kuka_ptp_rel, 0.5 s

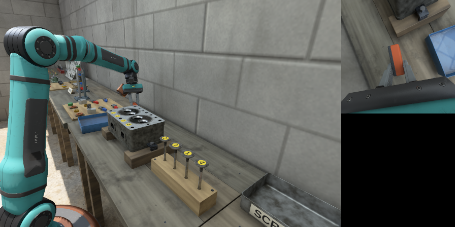R joints -27 10 97 -17 91 -44, 647 221 894, -13 -39 -91, -96 29 1, 27. Camera 114 -705 1233, 62 70 -35, 76 -66 3

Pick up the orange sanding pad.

PTP_REL {A1 1.12, A2 1.26, A3 -1.32, A4 13.30, A5 7.01, A6 13.60}
GRIP(0.3)
